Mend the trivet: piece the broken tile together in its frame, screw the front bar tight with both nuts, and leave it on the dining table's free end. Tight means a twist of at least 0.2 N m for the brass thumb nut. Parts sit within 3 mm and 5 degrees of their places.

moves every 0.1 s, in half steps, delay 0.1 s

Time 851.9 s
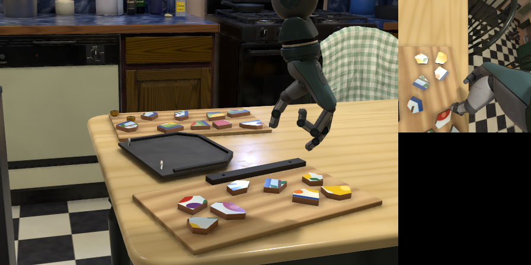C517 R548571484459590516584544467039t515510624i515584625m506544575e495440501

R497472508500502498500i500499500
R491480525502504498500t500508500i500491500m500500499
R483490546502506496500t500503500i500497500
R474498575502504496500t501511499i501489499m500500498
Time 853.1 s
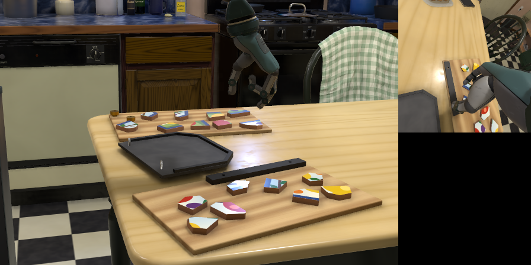C517 R529567539470593520590535473034t515513624i515580625m506544574e498423533

R456500630507486489500
R456500630509484489500
R456500630509482489500
R456500630511482489500
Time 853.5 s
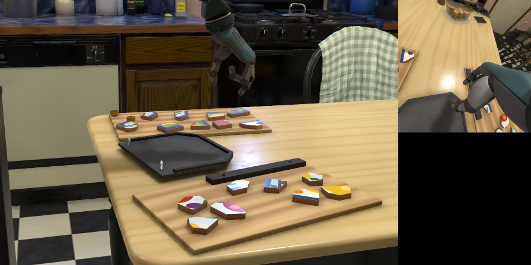C517 R520567566476594522595528486034t515513624i515580625m506544574e496423552

R456500630511482489500
R454500630513480488500
R454500630513480488500
R454502628515480488500
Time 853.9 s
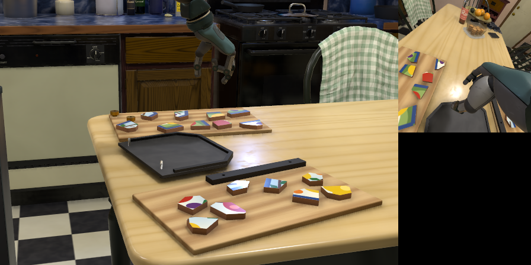C517 R511567593480594527598520502034t515513624i515580625m506544574e489425572

R456504628515480490500
R456514630517480490500
R456528628517480490500
R456546624519480490500
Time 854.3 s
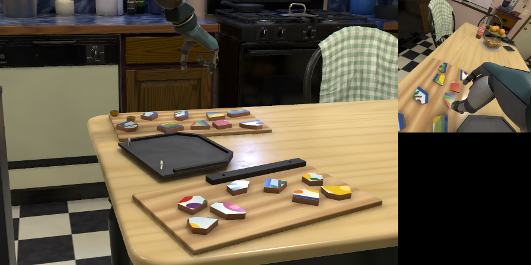C517 R502570620482592535598512519034t515513624i515580625m506544574e479432588

R459558617519482490500
R465558599519486492500
R472552576517492492500
R483536546513496494500
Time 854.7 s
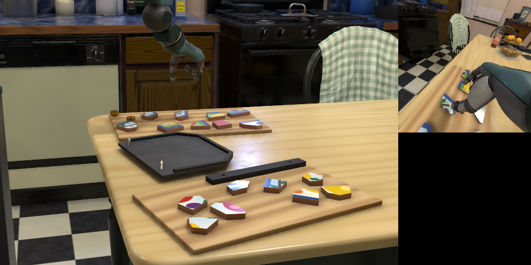C517 R495582641484588545595503530034t515513624i515580625m506544574e470449598

R493518523508498497500
R499508506504500498500
hold
hold
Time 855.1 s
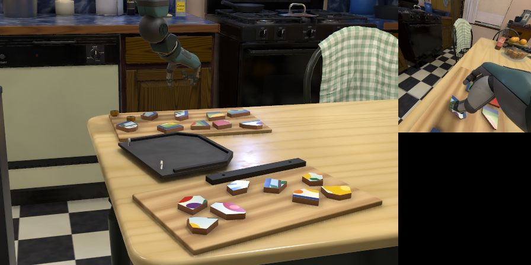C517 R494584644485587548595500531034t515513624i515580625m506544574e469453599

R500500500
hold
R500510500e500510500
R500526498e500526500
R500542498e500540500
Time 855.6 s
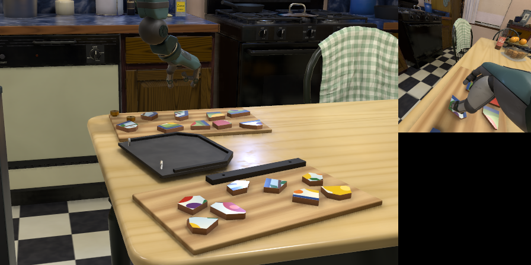C517 R494587644485586548595500531034t515513624i515580625m506544574e469456599

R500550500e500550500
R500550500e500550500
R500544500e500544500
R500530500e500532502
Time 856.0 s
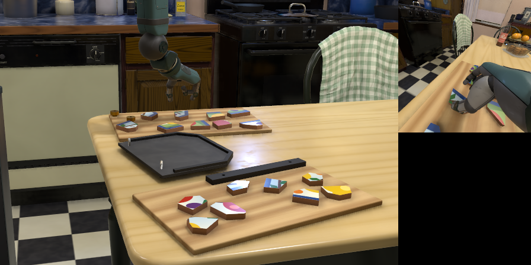C517 R494598644485587548595500531034t515513624i515580625m506544574e469466599

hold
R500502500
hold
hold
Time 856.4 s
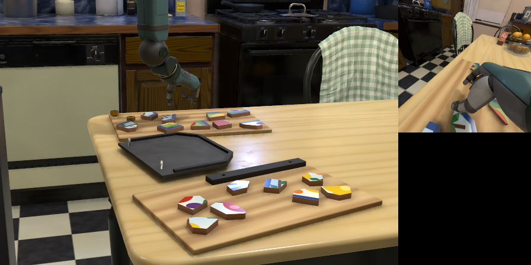C517 R494599644485586548595500531034t515513624i515580625m506544574e469468599

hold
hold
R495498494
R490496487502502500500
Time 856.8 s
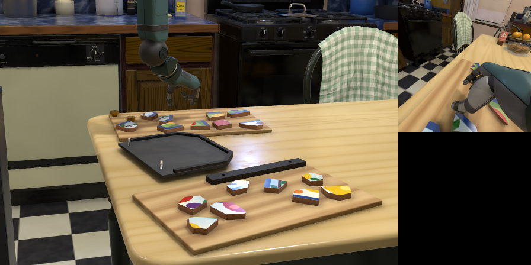C517 R494599644485587548595500531034t515513624i515580625m506544574e469468599

R481492474504502502500
R470490463504504502500
R465494458506504501500
R465500460506504501500
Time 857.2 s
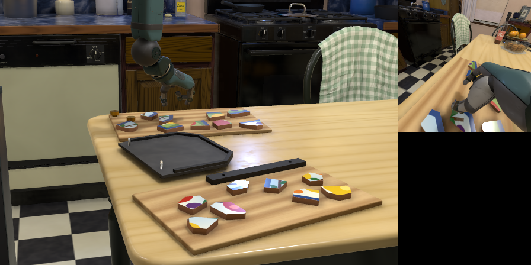C517 R488597637485585551596500528034t515513624i515580625m506544574e469467599

R477506470
R488510485
R496510496
R498506500
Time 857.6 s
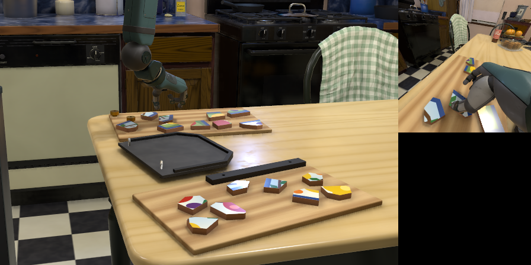C517 R485599633486584552596500527034t515513624i515580625m506544574e469469599

hold
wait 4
R498502496
R495504494
R493508491
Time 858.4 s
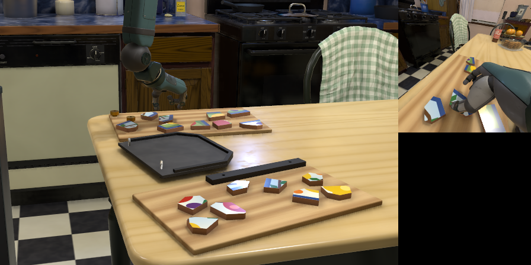C517 R484600633485584552596500527034t515513624i515580625m506544574e469469599

R493512489498500500500
R495510493
R498506496
R498504498
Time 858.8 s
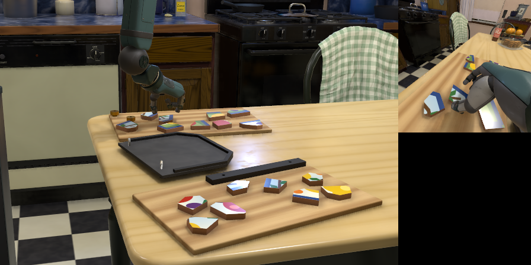C517 R483601631485584552596500527034t515513624i515580625m506544574e469471599

hold
hold
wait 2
R500504500
R500510500
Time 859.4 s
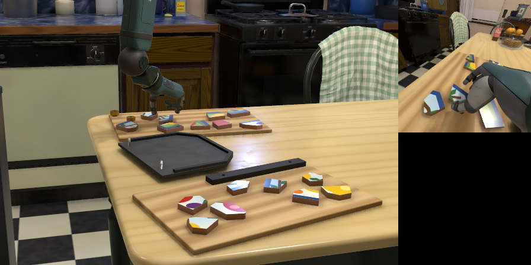C517 R483602631485584552596500527034t515513624i515580625m506544574e469472599

R500518500
R500524500t500502500i500499500
R500522500t500506500i500495500m500500499
R500514500t500501500i500499500m500499500
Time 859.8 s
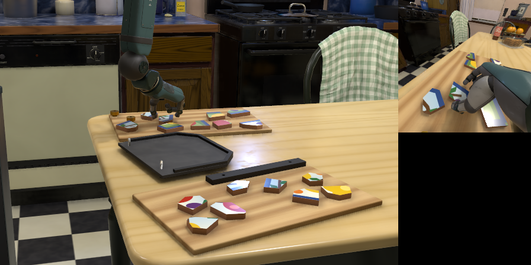C517 R483606631485584552596500527033t515514624i515580625m506544574e468476598

Rm500500501
R500502498m500500501
Rt500504500i500495500
Ri500495500
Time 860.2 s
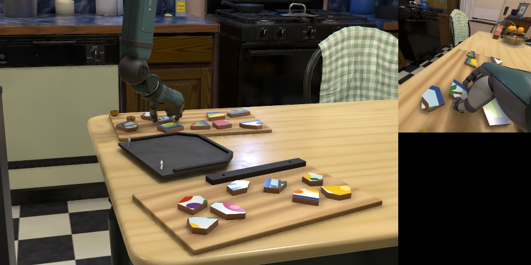C517 R483607631485584552596500527031t515515624i515579625m506543575e468477598

Rt500505500i500495500
Rt500504500i500495500
Rt500504500
Rt499503499i500497499m500500499
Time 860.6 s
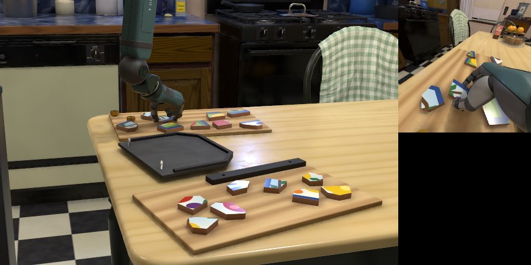C517 R483607631485584552596500527024t516519625i515573626m506543575e468477598

Rt500508499i501493499m500500497
Rt500513498i501488498
Rt501513498i501488498m500500497
Rt500514497i501486497m500500497
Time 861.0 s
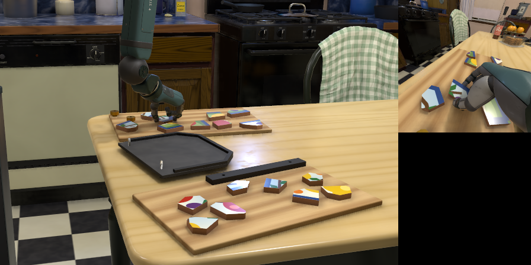C517 R483607631485584552596500527022t516521624i515572625m506543572e468477598

Rt501514497m500500497
Rm500500497
Rm500500497
hold
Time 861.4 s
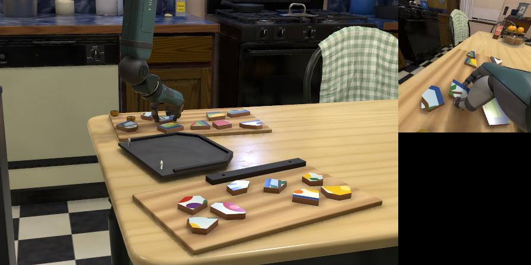C517 R483607631485584552596500527022t515521624i515572625m506544568e468477598

Rm500500497
hold
R500492500m500500497
R500482500
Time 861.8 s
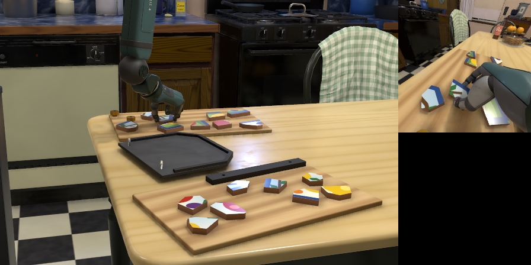C517 R483607631485584552596500527022t515521624i515572625m506544564e468476598

R500464496t501511498i502488498m500501498
R503448490498500498500t500507499i501492499
R511450471494500497500i501493499m500501500
R518462450488502497500t500508499i501491498
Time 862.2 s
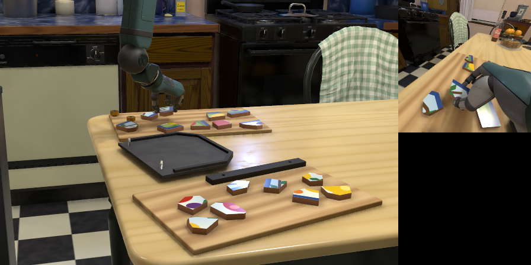C517 R484598628486586550596499527023t515521624i515573626m506545563e471467598

R525478423486506498500t501509498i501489498
R533492402485510496500t501511498i501488498
R538498389485514496500t501513498i501487498
R541500383484516498500t502514497i502486497
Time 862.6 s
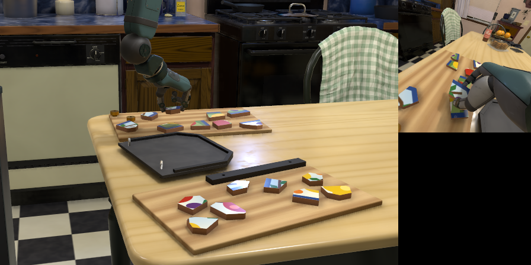C517 R491595608492591541598500520023t515521624i515572626m506545563e481462588

R543498382484518498500
R543498380484518498500
R543500380484520498500
R543500378486520500500
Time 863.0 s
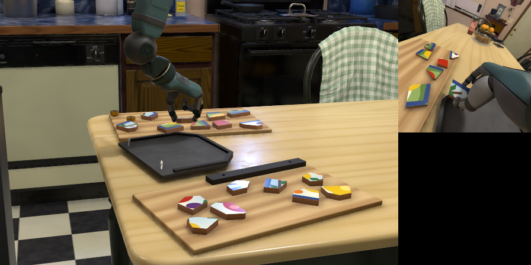C517 R500595583498595531600500507022t516521624i515572626m506545563e492461571

R543500380486520500500
R541502385486518500500
R535508397486514500500
R529510416486508500500
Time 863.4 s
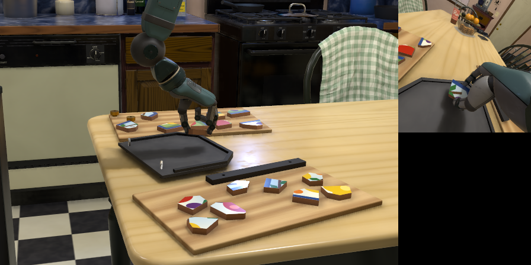C517 R508596560501598521600500494022t516521624i515572626m506545563e499460551

R520510443490504501500
R511508469494502501500
R504504485496500500500t500512498i501489497
Rt500508499i500493498
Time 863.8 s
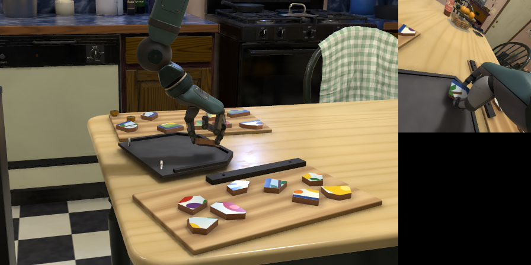C517 R511598552501599516600500492023t515521624i515572625m506545563e501460544

Rt500506499i500494499
Rm500500501
Ri501493499
Rm500500502
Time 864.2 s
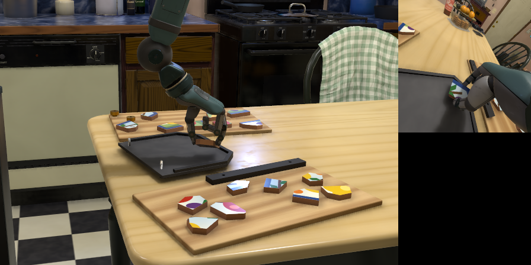C517 R511598551501599516600500492023t515520624i514573625m506545565e501460544

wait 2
R502502500
R502504500498498500500
R500512500
R500520500498498500500
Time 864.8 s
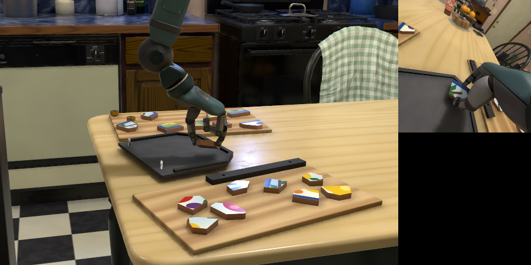C517 R511599551501599515600500493023t515520624i515572625m506545565e501461544

R500526500
R502528500
R500522498
R500516500t501505499i501495499
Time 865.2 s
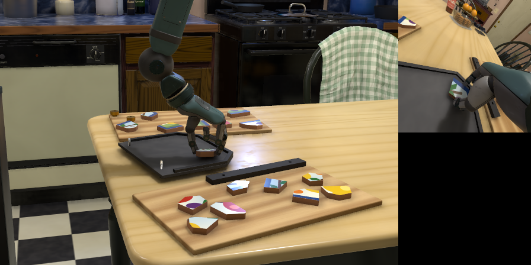C517 R511605551501599515600500494023t515520624i515572625m506545565e500467544

Rt500502500i500498500
R500502500t500499500i500501500
Rt500497500i500504500
Rt500496500i500505500
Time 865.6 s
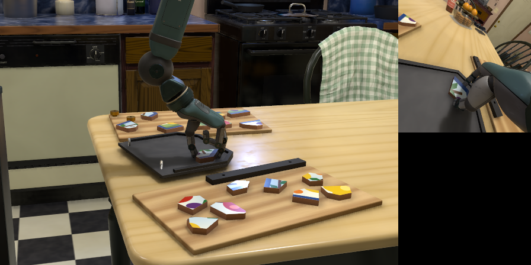C517 R511606551501599515600500494026t515519624i515574625m506545565e500468544

hold
Rm500499504
Rm500499505
Rm500500506
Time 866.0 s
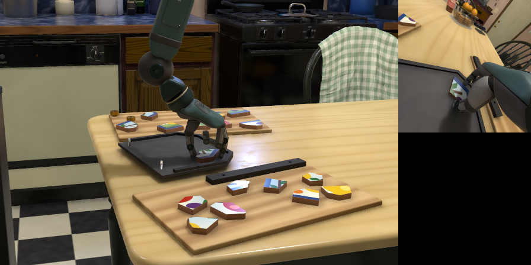C517 R511606551501599515600500494030t515516624i514578625m506544569e500468544

Rm500500505
Ri501500500
hold
R500498500m500500501
R500490500
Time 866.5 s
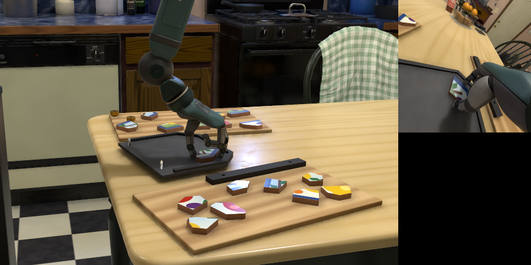C517 R511606551501599515600500494030t515515624i515578625m506544573e500468544

R500482500500500498500
R498480502501498490500
R494484503500496482500
R491488505501496472500
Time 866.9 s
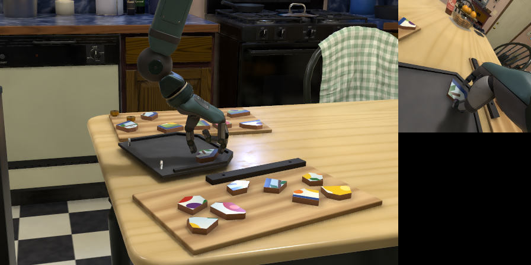C517 R511602551506599515600495495030t515515624i515578625m506544574e500467544

R489494507502496466500
R491504505503496473500
R496512502
R500516500
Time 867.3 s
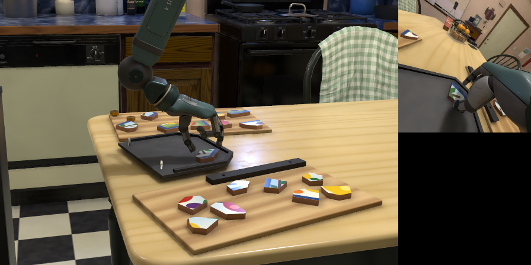C517 R510601552524596516597476497030t515515624i515578625m506544574e499476545

R500514500500500498500
hold
hold
hold
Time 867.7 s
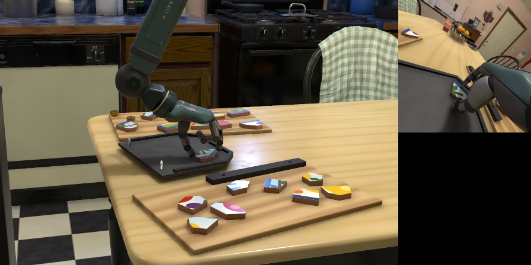C517 R510604552525595517597475498030t515515624i515578625m506544574e499478545

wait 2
R504500500
R506500501
R508500501
R508500499
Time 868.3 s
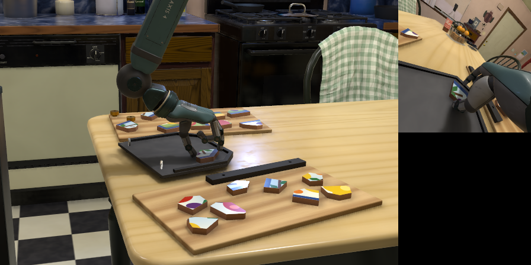C517 R511604553525595517597475498030t515515624i515578625m506544574e499477545

R510500499
R514500496500502500500
R519500494
R521500494500504500500
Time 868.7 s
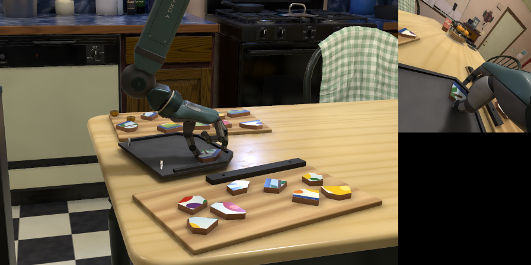C517 R514604552525596516597475497031t515515624i515578625m506544574e499477544

R517500494t500501500
R514500496
hold
hold
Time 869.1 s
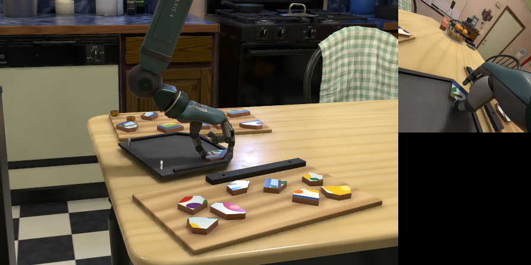C517 R517604551525595516597475495030t515516624i515578625m506544574e499476543

hold
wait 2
R500492500
R500484500
R498472502
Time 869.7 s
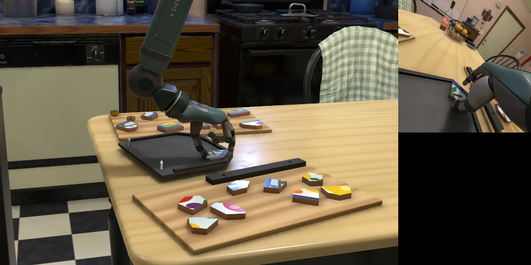C517 R517603551525596516597475495030t515516624i515578625m506544574e500474543

R491466509500498502500t500494500i500506500
R479474525498492504500t500493500i500507500
R463488542499486506500
R443496563497478508500t500497500
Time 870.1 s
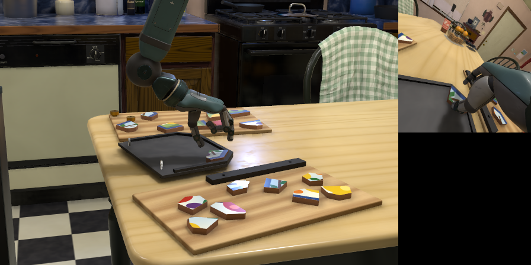C517 R514597555522596516597477499038t515511624i515583625m506544574e499469548

R426500579497472510500
R418500590497466508500
R414500594497462508500
R412500594495460509500
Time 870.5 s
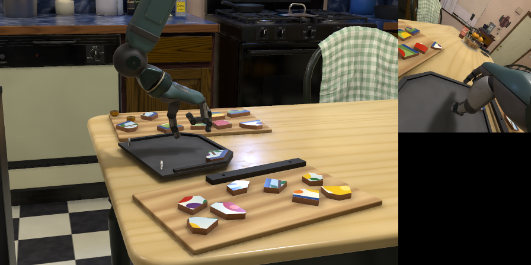C517 R498597571513598518596484521040t515509624i515585625m506544574e494468567

R412500596495458509500
R412500596495458509500
R413500598495456509500
R413500598495456507500
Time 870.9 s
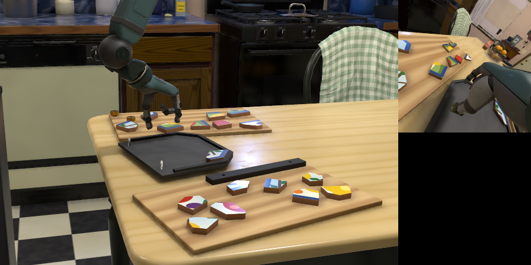C517 R479597590501599516586491550041t515509624i515585625m506544574e480466589

R414502594495458507500
R423506583493464507500
R437510569493470505500
R457508547494480505500
